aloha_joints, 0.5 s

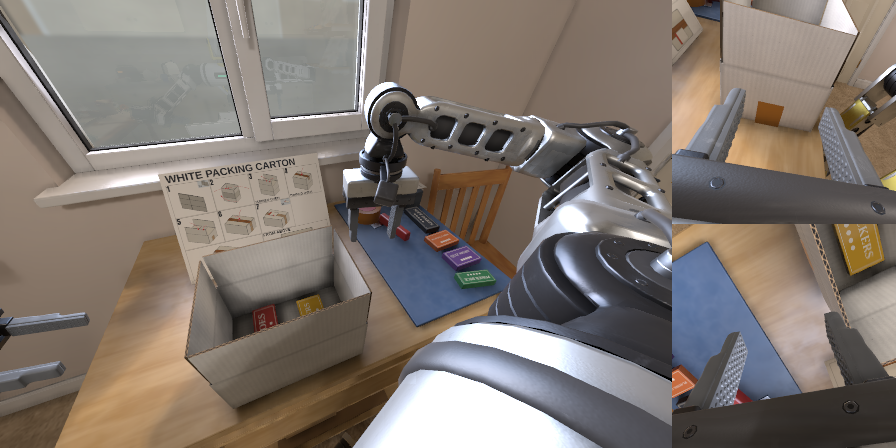R joints 91 86 -75 131 -79 101 -99, 299 -325 242, 0 0 -100, 56 83 1, 63. L joints 47 33 -35 70 123 -98 -82, 456 126 199, -34 -90 -26, -93 36 0, 60. Torso joints 390. Base. Head -42 38. Camera 104 -58 516, 59 -53 -62, -67 -74 0
[0.818, 0.575, -0.606, 1.217, 2.143, -1.708, -1.434, 0.55, 1.586, 1.495, -1.312, 2.293, -1.386, 1.769, -1.728, 0.58, 0.390, 0.000, 0.000, 0.000, -0.730, 0.664]

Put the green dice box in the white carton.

[0.820, 0.575, -0.606, 1.218, 2.143, -1.708, -1.431, 0.55, 1.557, 1.974, -1.496, 2.251, -1.523, 1.615, -1.606, 0.58, 0.389, 0.000, 0.000, 0.000, -0.730, 0.664]
